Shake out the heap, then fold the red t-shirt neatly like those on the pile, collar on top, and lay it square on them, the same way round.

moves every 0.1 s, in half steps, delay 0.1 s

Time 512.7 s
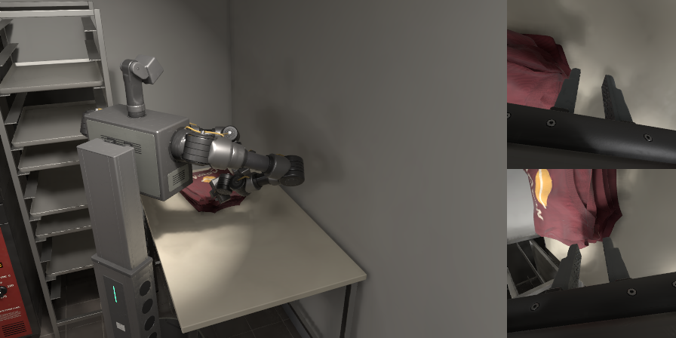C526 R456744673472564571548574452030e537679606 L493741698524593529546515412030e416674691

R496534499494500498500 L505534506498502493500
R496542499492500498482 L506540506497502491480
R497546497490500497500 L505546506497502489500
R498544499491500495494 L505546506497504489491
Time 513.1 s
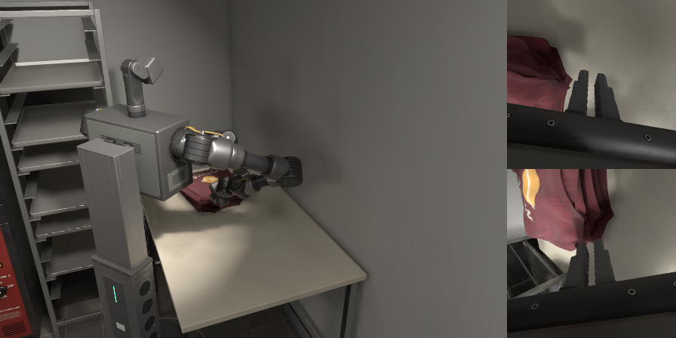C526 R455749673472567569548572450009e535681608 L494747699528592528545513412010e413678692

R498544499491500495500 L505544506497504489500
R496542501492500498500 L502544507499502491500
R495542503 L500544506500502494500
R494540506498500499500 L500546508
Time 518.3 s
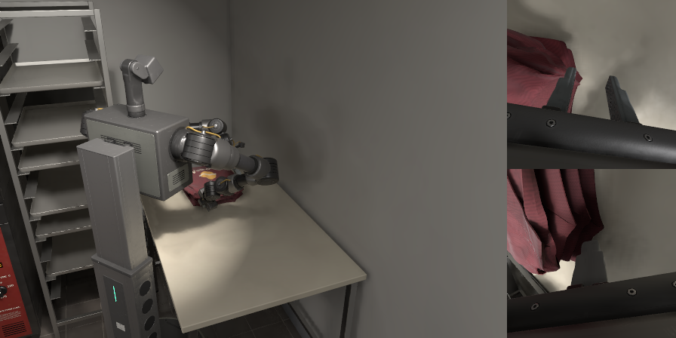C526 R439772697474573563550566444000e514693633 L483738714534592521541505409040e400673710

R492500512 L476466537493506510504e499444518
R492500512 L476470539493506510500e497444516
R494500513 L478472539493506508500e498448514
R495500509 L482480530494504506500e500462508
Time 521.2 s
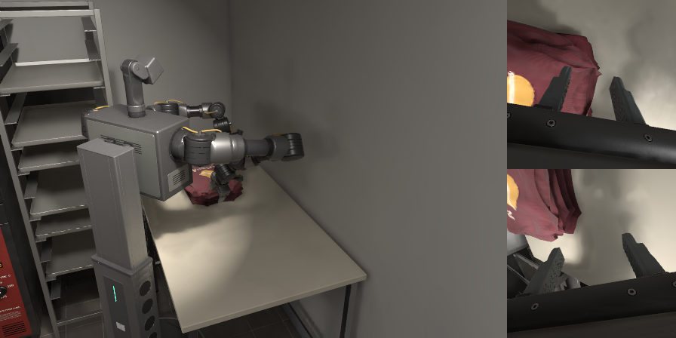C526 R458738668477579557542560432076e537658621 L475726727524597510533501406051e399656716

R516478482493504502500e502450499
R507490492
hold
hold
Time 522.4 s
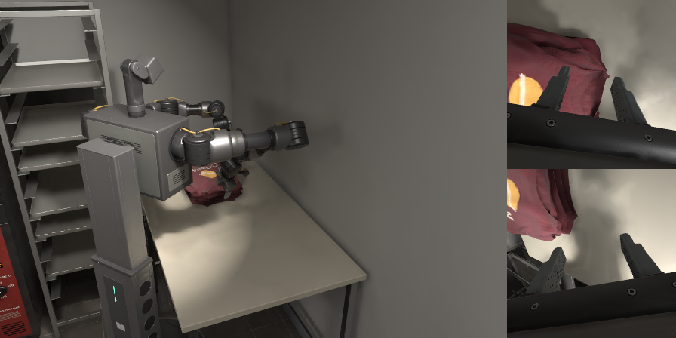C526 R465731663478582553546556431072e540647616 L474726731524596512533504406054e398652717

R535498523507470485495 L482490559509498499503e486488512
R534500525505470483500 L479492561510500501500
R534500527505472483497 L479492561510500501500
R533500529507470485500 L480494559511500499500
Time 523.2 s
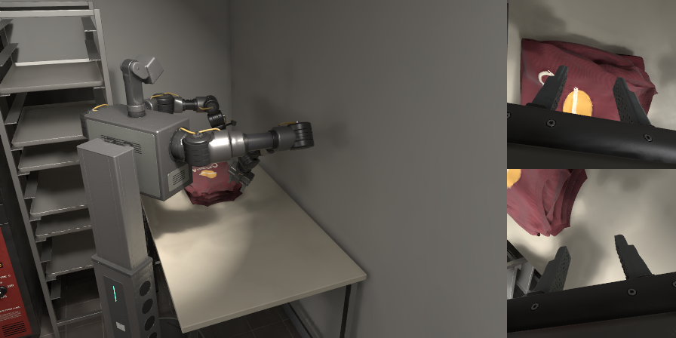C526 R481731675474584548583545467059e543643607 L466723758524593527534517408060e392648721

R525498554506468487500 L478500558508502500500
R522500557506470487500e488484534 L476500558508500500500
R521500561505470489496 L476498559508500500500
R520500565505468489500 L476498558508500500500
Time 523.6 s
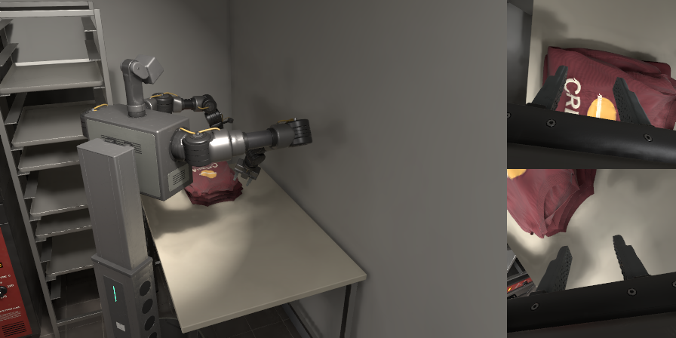C526 R486731686470584545592538490055e541641612 L461723771524592532533523409060e391648722

R518500564505470489500 L477500554508500500500
R514498550505478491500 L483500541506500500500
R508498534504486493500 L490500526504500499500
R504498514 L495500511
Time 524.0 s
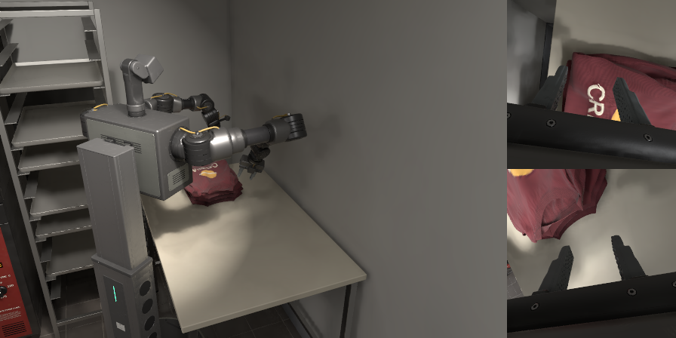C526 R490731699467585541594531511051e537640622 L457723782524590537533528410060e391649722

L498498501502500501500
L501498498
hold
hold
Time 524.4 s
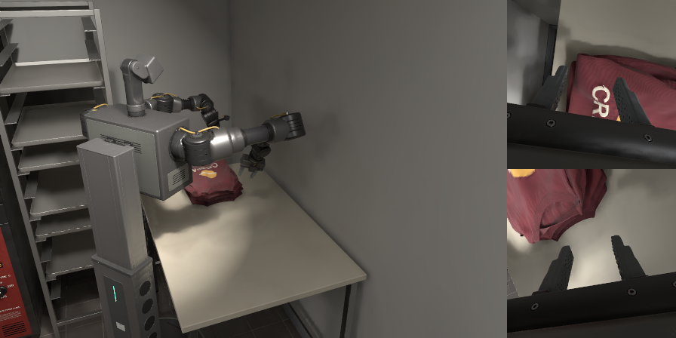C526 R491731701468585541595529514051e536640623 L456722783524590538533529410060e391649722

hold
hold
R495500517501496498500
R488502538501490498497
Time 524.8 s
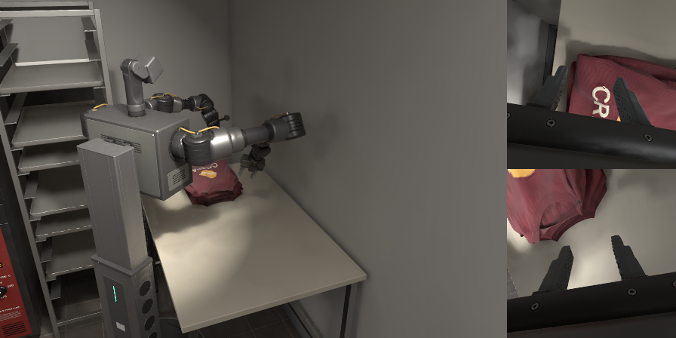C526 R491731701468585541595529514051e536640623 L456723784524590538533529410060e391649722

R480504559503486497500
R478506573504484495500
R477510577504484493500
R477512575504484493497
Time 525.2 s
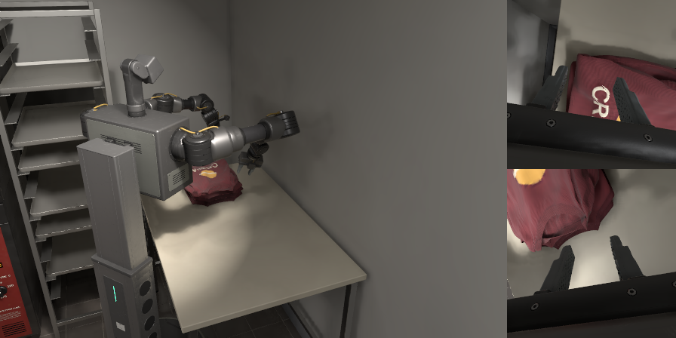C526 R488732712466585539594527523048e530641633 L456723783524590538533529410060e391649722

R477512575504482493500
R477514575504484493500
R477520575504486495500
R476524572502490494496
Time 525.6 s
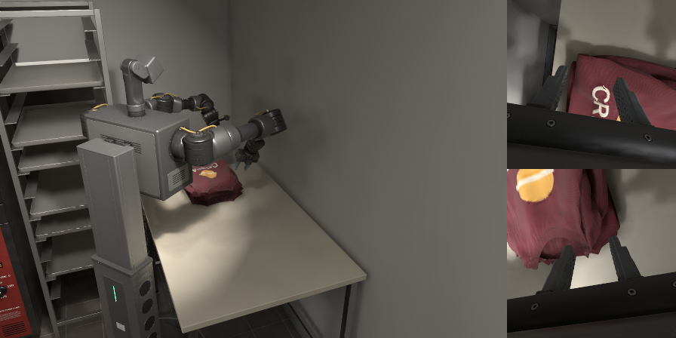C526 R483735729465586537591521536045e518644648 L456722783524590538533529410060e391649722

R475532568502492494500
R477534562502492494500
R482528547
R489518530502498499500
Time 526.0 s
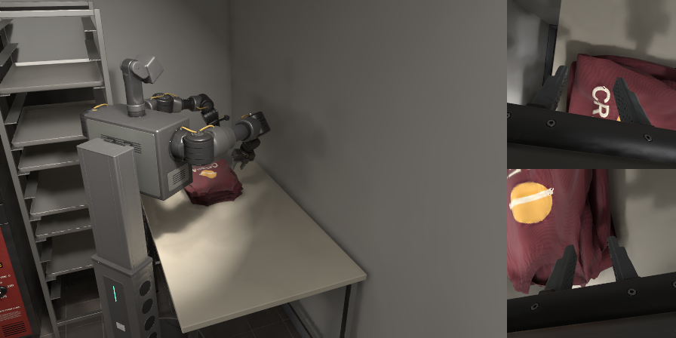C526 R478741743465587535589518543041e501653660 L456723784524590538533529410060e391649722

R496508513502498499500
hold
hold
hold
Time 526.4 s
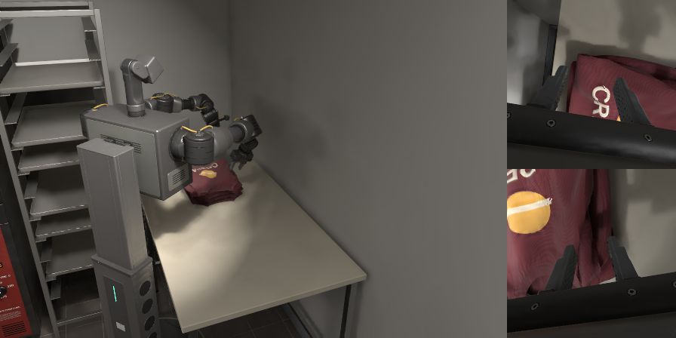C526 R476744748466587535588517544041e494656663 L456723784524590538533529410060e391649722

R498508501
R496518501
R493528502
R493534502
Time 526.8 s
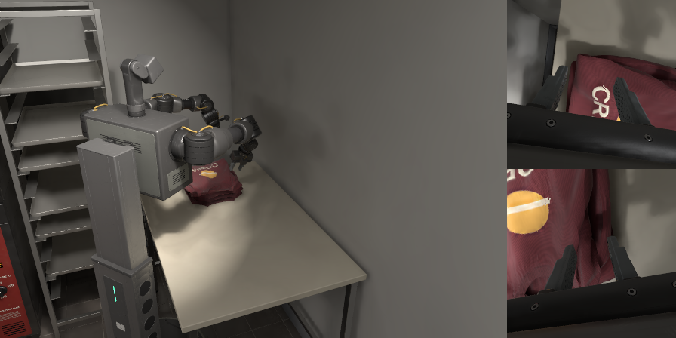C526 R476745748466587535588517544041e493658663 L456723783524590538533529410060e391649722

R491538501
R491536501
R491528501
R496518501
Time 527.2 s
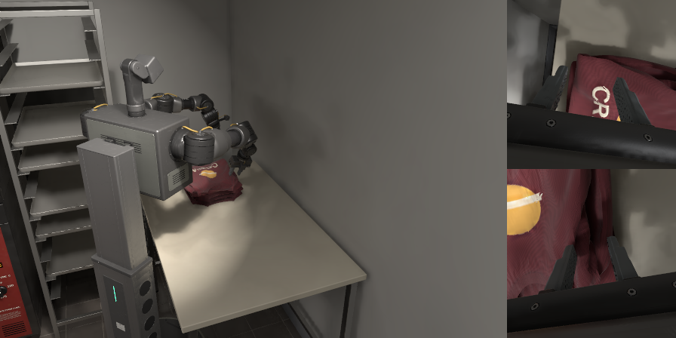C526 R474753748466587535588517544041e488665664 L456723784524590538533529410060e391649722

hold
R500502500
R500500500500500500497
hold
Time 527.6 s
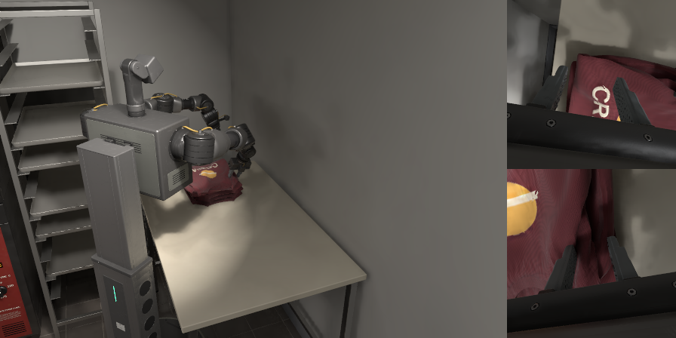C526 R474755748466587535588517544041e487667664 L456723784524590538533529410060e391649722

hold
hold
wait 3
R500500500500500500494
hold
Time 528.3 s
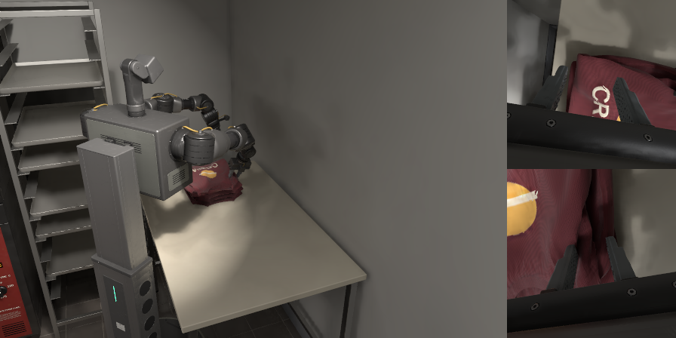C526 R474755748466587535588517544038e486667664 L456723784524590538533529410060e391649722

hold
hold
R499498498500500500492
hold
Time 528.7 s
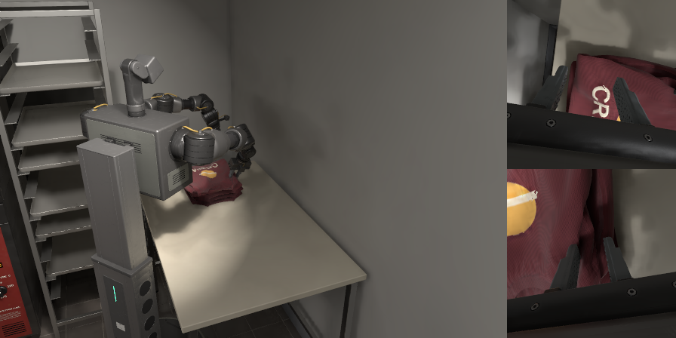C526 R474755748466587535588517544032e486667664 L456723784524590538533529410060e391649722

hold
R498500499
R498500499500500500492
hold
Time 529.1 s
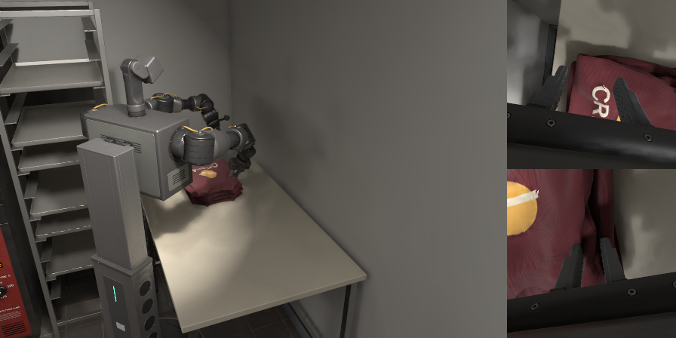C526 R474755748466587535588517544018e487667664 L456723784524590538533529410060e391649722

R498500499
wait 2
R500500500500500500493
hold
R499500498500500500497
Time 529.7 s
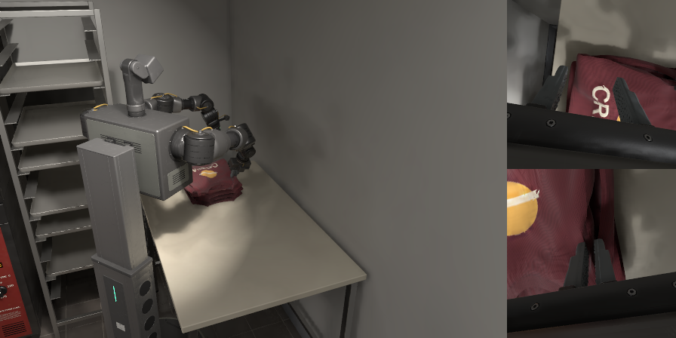C526 R473755748466587535588517544008e487667664 L456723784524590538533529410060e391649722

hold
R498498499
hold
R498500499
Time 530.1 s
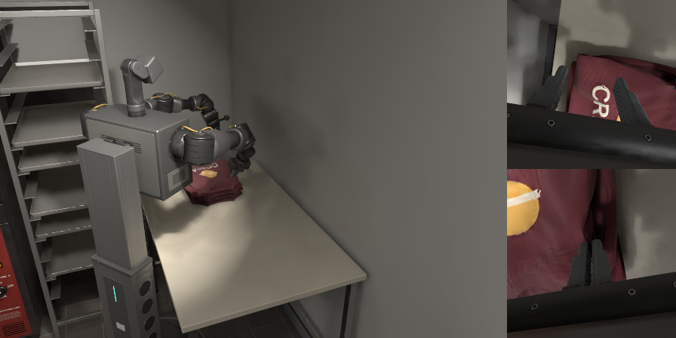C526 R473755748466587535588517544004e487666664 L456723783524590538533529410060e391649722

hold
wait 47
R502496501
R506494502
R510494503502502501500
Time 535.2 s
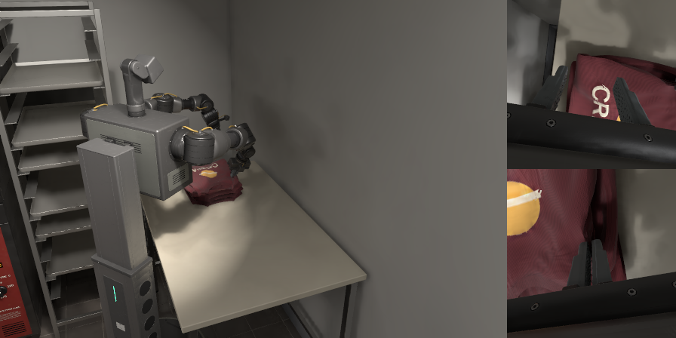C526 R473755748466587535588517544004e487666664 L456723784524590538533529410060e391649722

R511494504504502501500
R515496505
R515500505502500501500
R511506504502500501500
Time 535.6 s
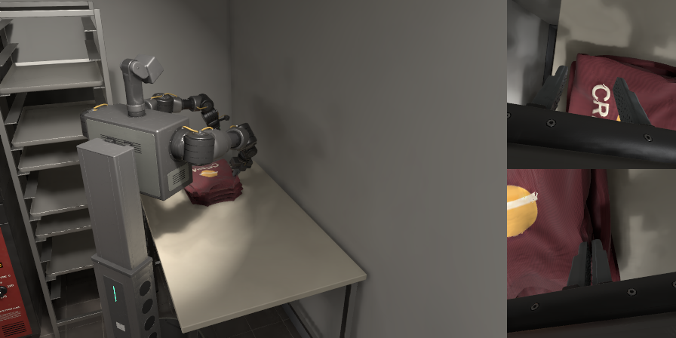C526 R476754749466586537588517544004e489666664 L456722783524590538533529410060e391649722

R511508504502500501500
R508508500502500501500
R506504502
R502502501
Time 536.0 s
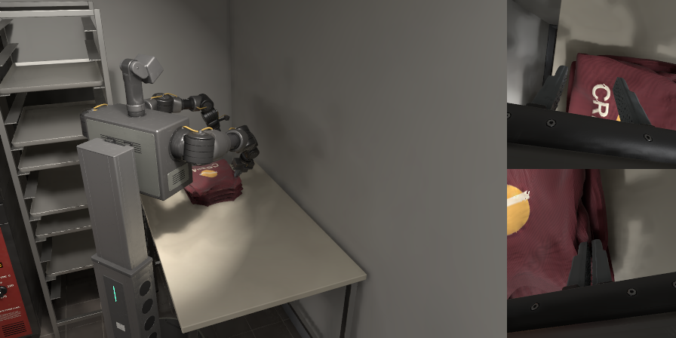C526 R478755749465586538588516544004e488669664 L456723784524590538533529410060e391649722

hold
hold
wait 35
R504500501500500500510
R508498502500500500518
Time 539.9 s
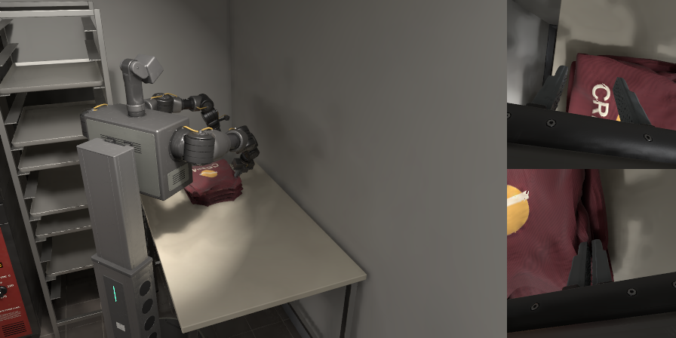C526 R478755750465586538588516544004e487669664 L456723784524590538533529410060e391649722

R507498504
R507496504500500500510
R506492502
R504486499
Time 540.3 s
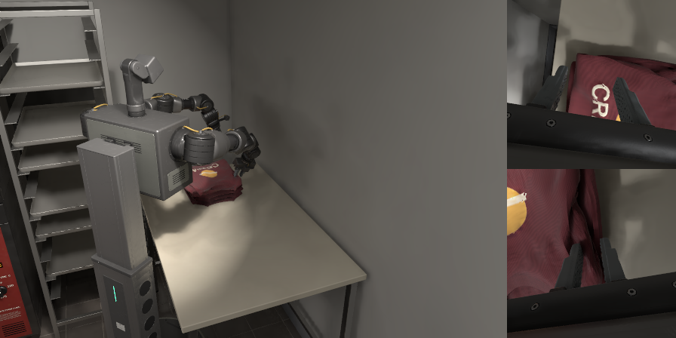C526 R480755750465586538588516544024e486670664 L456723784524590538533529410060e391649722

R506478494
R508472488500500500505
R513460479
R511452470500500500509
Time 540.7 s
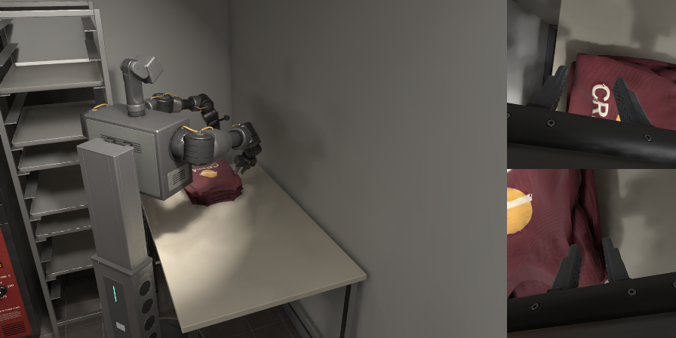C526 R481750749465586538588516544029e492665663 L456723784524590538533529410060e391649722

R512448466502502501500
R509450463502504501509
R508452461502506501500
R506454460502506499510
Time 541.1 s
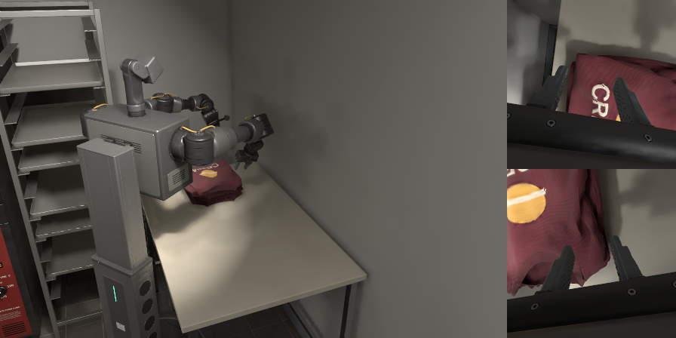C526 R483739741466585540590515542047e507652656 L456723783524590538533529410060e391649722

R505456457504506499500e557468457
R503458457504506501503
R502470465502504501500
R498482479500502500500
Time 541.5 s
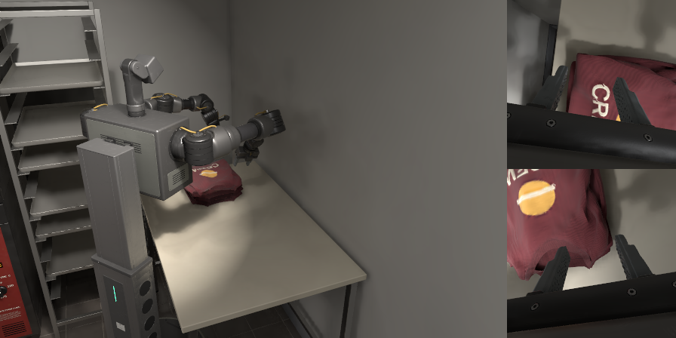C526 R485730732469584544592514538060e519645647 L456723784524590538533529410060e391649722

R499492491
hold
R500502500500500500500
hold
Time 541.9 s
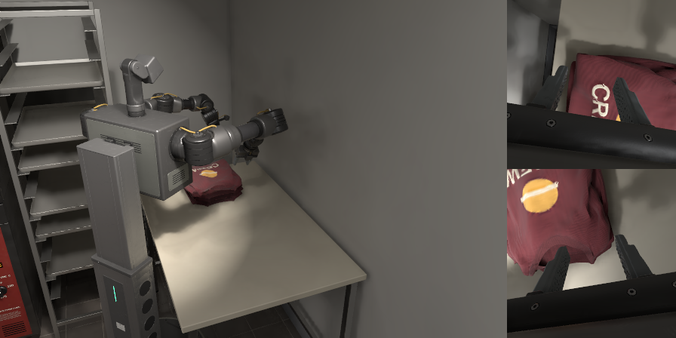C526 R484728731469584545592514537060e521643644 L456723784524590538533529410060e391649722

R501500498
R499498496500500500503
R501494482499504502500
R505490462498508501504
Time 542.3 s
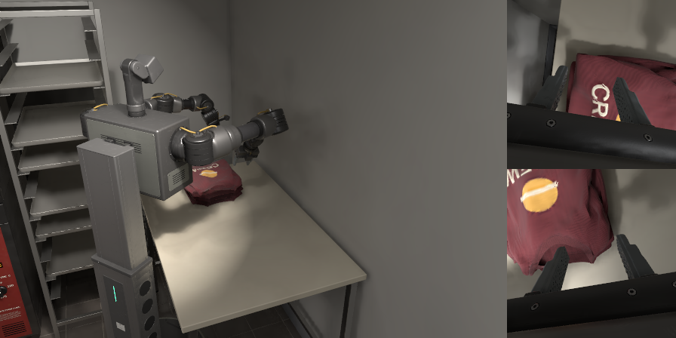C526 R484728730469584545592514537063e521643644 L456723783524590538533529410060e391649722

R509484438496510501500
R507480421496512501505
R505480416496514501500
R501482415495514503505
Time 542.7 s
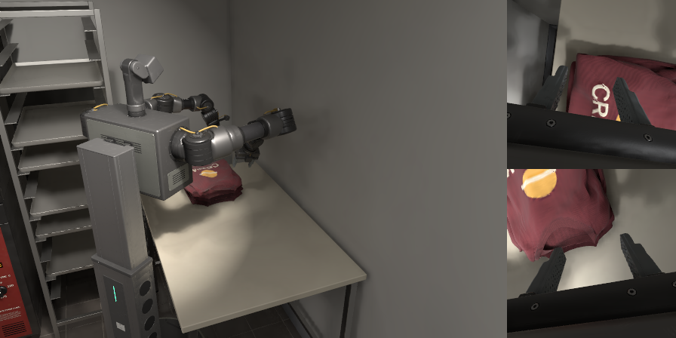C526 R486725716473585545595515528072e529639635 L456723784524590538533529410060e391649722

R497484415495514503500e530480449
R494486417495514503504
R492488416493514502500
R493490414493516502503
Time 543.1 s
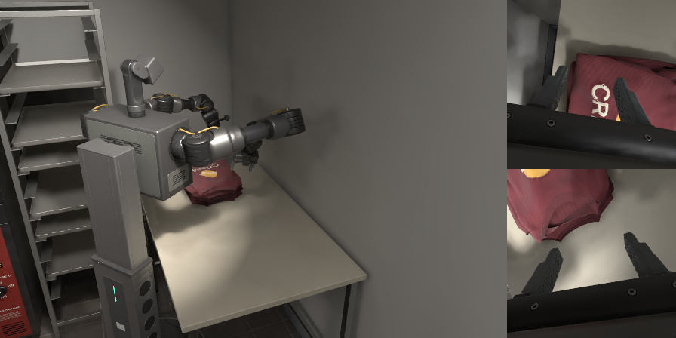C526 R485722700476586545597517519081e536635623 L456723784524590538533529410060e391649722

R488490415491520503500
R482492415490522505503e511482470
R478494416490520505500e507480477
R475494417491520503500
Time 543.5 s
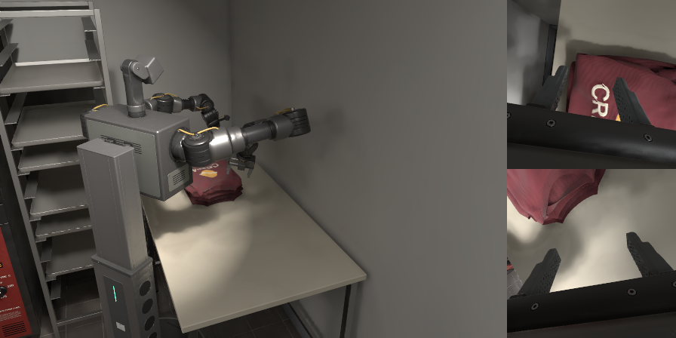C526 R482720679480588543598521502087e540633614 L456722783524590538533529410060e391649722

R471496418491522503500
R468498426491520503503
R478498449493512504500
R489498476495506503500
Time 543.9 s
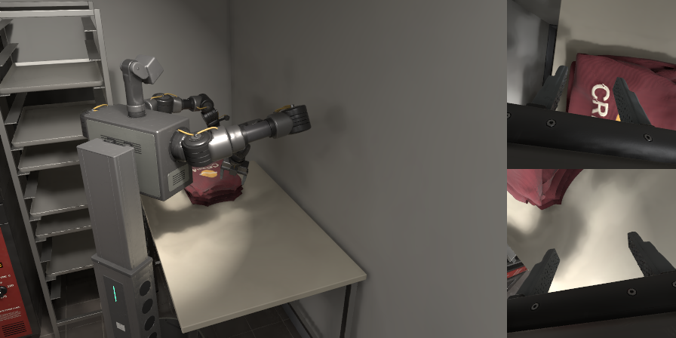C526 R476719662484590541596524486090e539629613 L456722783524590538533529410060e391649722

R481504488495500503500e473448534
R483506488e441390557
R502498494498504499500e435382547
R509494499e463436518
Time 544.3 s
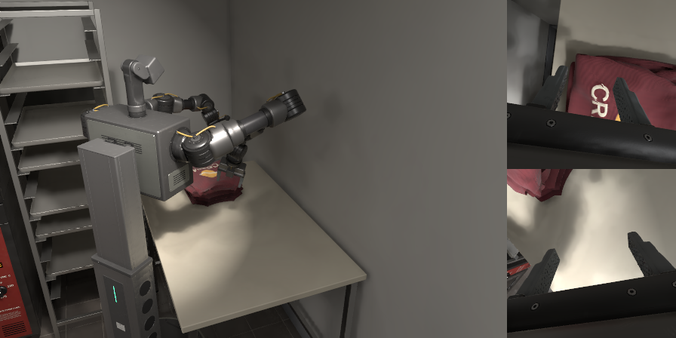C526 R473719659483591539596525484090e533618620 L456723783523590538533529410060e391649722

Re491482503
R505500497502500501500
hold
hold
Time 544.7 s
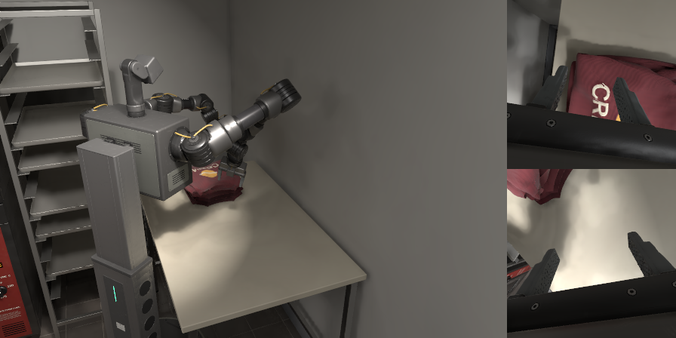C526 R474718659484591539595524482090e529609623 L456722784524590538533529410060e391649722

L504490489498500499503
L509478471498500501510
L517464453497502503500
L524458441495502503507
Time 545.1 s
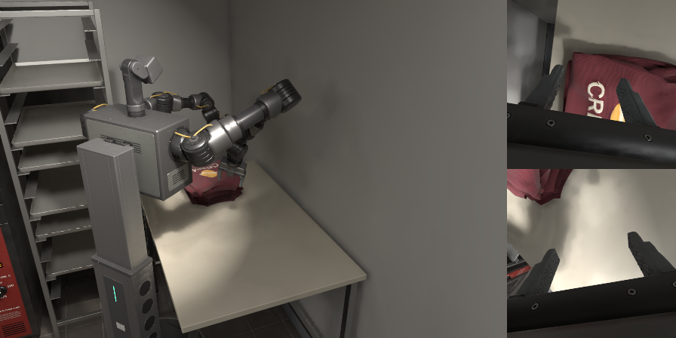C526 R474719659484591539595524482090e529610622 L457721781523590537533528410070e391647722

L524458434493502502500
L522460434493502502505
L519462432495502503500
L517464432495500503500
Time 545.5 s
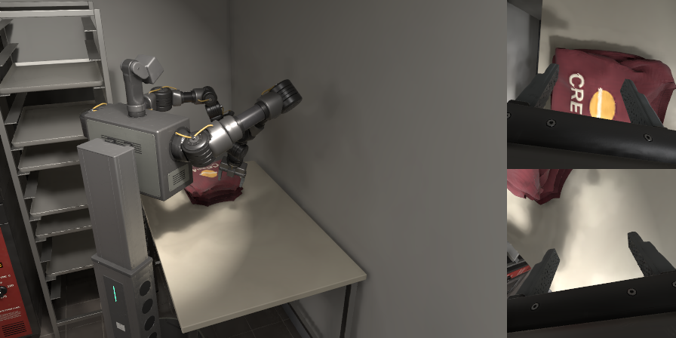C526 R474719659484590539595525483090e529610622 L463711765522592533531525408082e391641722

L517464430495500503500
L516466427496502501505e509464492
L514468427496502501500e507454490
L510470426495500503503e509452484
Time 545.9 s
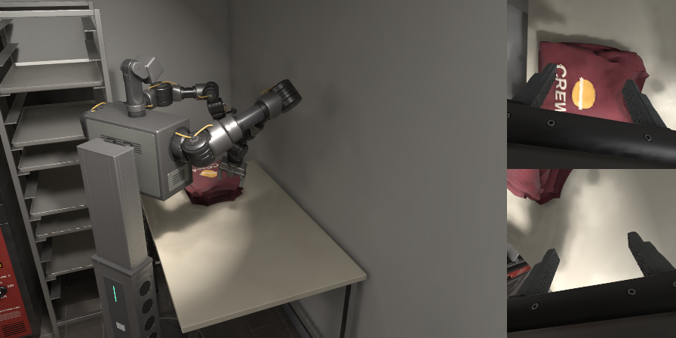C526 R474719659484590539595525482090e529610622 L466704752521593530530523408087e392634721

L508472425e512450481
L505474428498502501500e510450482
L504482445498502501500e509462484
L502490465e505476489
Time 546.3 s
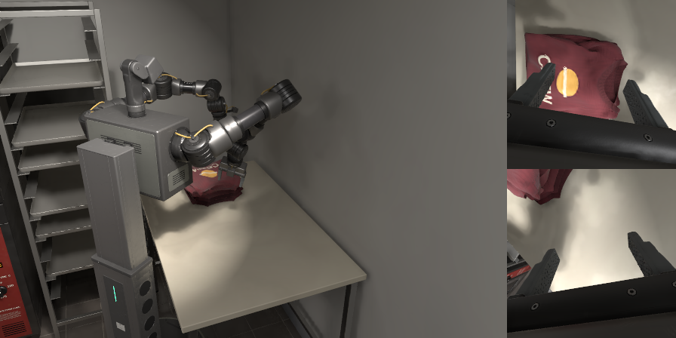C526 R474719659484590539595525483090e529610622 L468697735521594528529522407090e394624717

L500496485
hold
hold
L500500500
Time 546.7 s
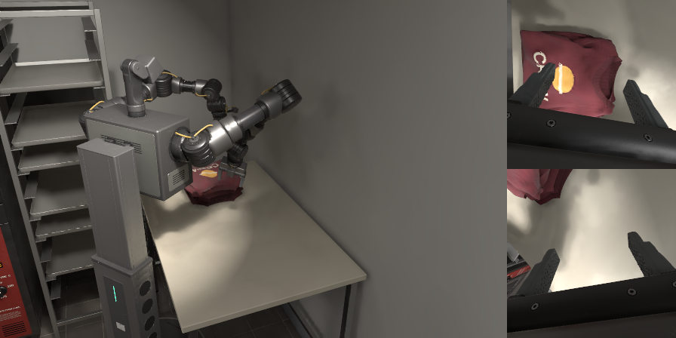C526 R474719659484590539595525483090e529610622 L468696732520594528529521407090e395621716

hold
hold
hold
hold
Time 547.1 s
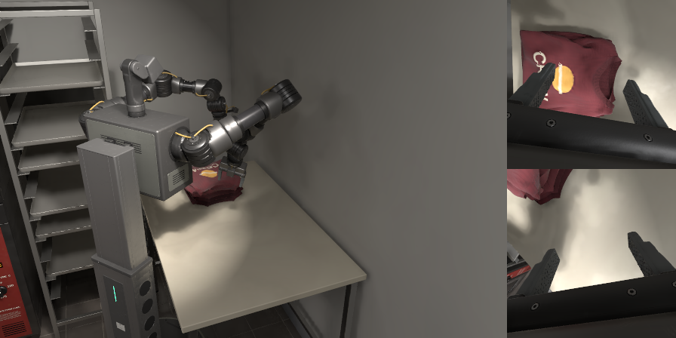C526 R474719659484590539595525483090e529610622 L468696731520594528529521407090e395621716

hold
hold
hold
hold
